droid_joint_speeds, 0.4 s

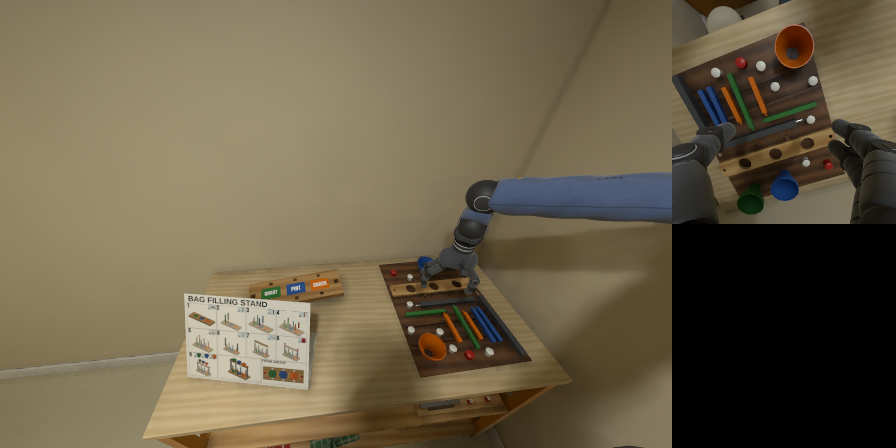R joints 113 65 -128 118 -70 0 72, 610 -460 231, -1 0 -100, 38 92 0, 125, tips 0 -76 177, 15 72 178, -15 72 178. Torso joints 914. Base. Head -6 36. Camera 143 -19 885, 80 -8 -60, -11 -99 -1

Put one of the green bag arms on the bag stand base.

[-0.23, -0.03, 0.12, -0.08, 0.07, -0.07, -1.14, 0.35, 0.000, 0.021, 0.000, 0.000, -0.033, -0.001, 0.000, -0.033, -0.001, 0.003, 0.000, 0.000, 0.000, 0.00, 0.00]
